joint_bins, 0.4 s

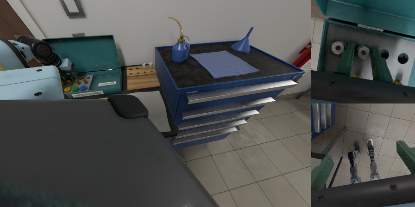R joints 155 20 -84 73 -63 115 -120, 499 -118 346, 1 0 -100, 0 -100 0, 110. L joints 112 144 -90 106 84 -63 30, 82 760 42, 17 36 -92, 91 -42 0, 29. Torso joints 356. Base. Head 54 49. Camera 177 64 394, 38 54 -75, 81 -58 0

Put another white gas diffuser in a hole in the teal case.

128 128 128 128 128 128 128 255 123 129 140 128 136 121 126 67 128 128 128 128 128 128
